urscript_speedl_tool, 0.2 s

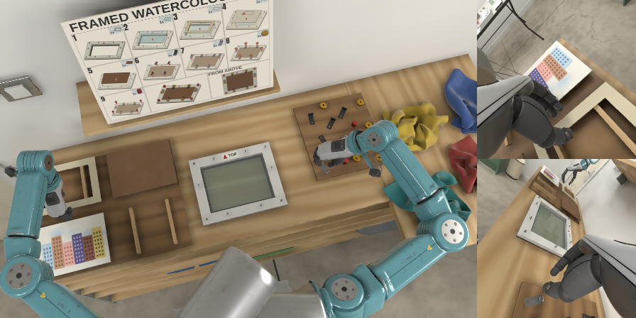R 253 1239 458, 0 100 0, -99 0 11, 7, tips 15 31 125, 15 62 125, 6 44 74. L -514 1270 349, -8 95 30, -24 -31 92, 32, tips 15 -23 124, 21 -71 125, 4 -70 126. Base. Camera 2159, 0 93 36, 100 0 0

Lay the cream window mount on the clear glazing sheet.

speedl(in_tool([0.000, 0.000, 0.000, 0.00, 0.00, 0.00]), a=5) # right
rq_move(237) # right
set_thumb([0.000, 0.000, 0.000]) # right
set_index([0.000, 0.000, 0.000]) # right
set_middle([0.000, 0.000, 0.000]) # right
speedl(in_tool([0.006, -0.021, 0.070, 0.00, 0.00, 0.00]), a=5) # left
rq_move(169) # left
set_thumb([0.000, 0.000, 0.000]) # left
set_index([0.000, 0.000, 0.000]) # left
set_middle([0.000, 0.000, 0.000]) # left
set_base([0.000, 0.000, 0.00])
